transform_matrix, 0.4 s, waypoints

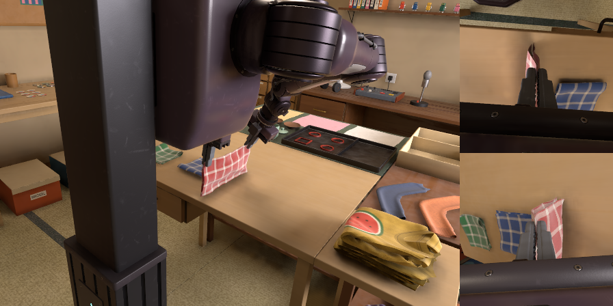R 533 150 902, 11 51 -85, 1 -86 -51, 3. L 314 152 904, 0 14 -99, -2 99 14, 3. Base. Camera -387 -456 1332, 74 55 -39, 62 -78 6
right matrix: 0.994 0.013 0.107 0.533 -0.044 -0.859 0.509 0.150 0.098 -0.511 -0.854 0.902; gripper: 0.003
left matrix: -1.000 -0.018 0.003 0.314 -0.017 0.991 0.136 0.152 -0.005 0.136 -0.991 0.904; gripper: 0.003
base: 0.000 0.000 0.000

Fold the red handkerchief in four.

right matrix: 0.996 0.015 0.084 0.532 -0.028 -0.871 0.491 0.123 0.080 -0.491 -0.867 0.884; gripper: 0.000
left matrix: -1.000 -0.018 0.003 0.312 -0.018 0.985 0.169 0.125 -0.006 0.169 -0.986 0.885; gripper: 0.000
